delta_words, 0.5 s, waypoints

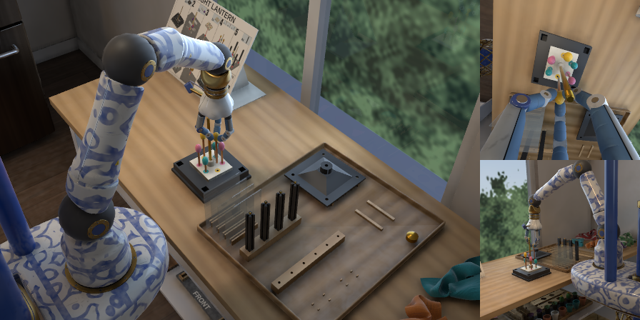R -66 959 1126, -3 100 8, 92 0 39, 11, tips 0 -14 146, 11 6 146, -12 7 146. Base. Camera 1135, 0 68 73, 100 0 0

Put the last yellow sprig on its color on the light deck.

R down 11 tipaway 0 close 11t500513493i484491490m515490490 B500500500
